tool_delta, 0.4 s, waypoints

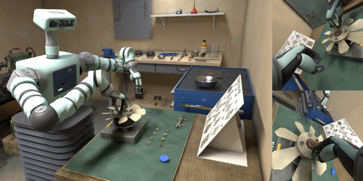R -94 435 981, 1 100 -1, 92 -1 39, 2, tips 12 32 104, 21 47 106, 5 45 105. L -15 389 1175, 0 100 0, -54 0 84, 16, tips 12 -25 104, 20 -53 105, 6 -54 105. Base. Camera 583, -1 32 95, 100 4 0

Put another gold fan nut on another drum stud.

R500500500500500500508t500495500i500505499m500506500 L500500500t500500500i500500500m500500500 B500500500
